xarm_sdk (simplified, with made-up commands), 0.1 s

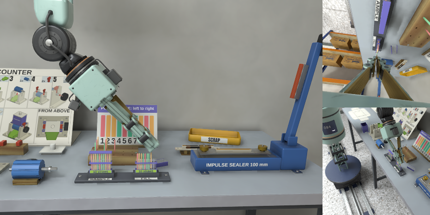R 739 354 104, 68 0 -73, 1 100 0, 3. Camera 698 -339 332, 10 98 -19, 100 -9 3
arm.set_servo_cartesian([739.2, 353.9, 104.0, 179.6, 43.1, 179.1])
arm.set_gripper_position(15)

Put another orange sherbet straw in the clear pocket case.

arm.set_servo_cartesian([739.2, 353.7, 90.0, 179.5, 43.1, 179.1])
arm.set_gripper_position(21)
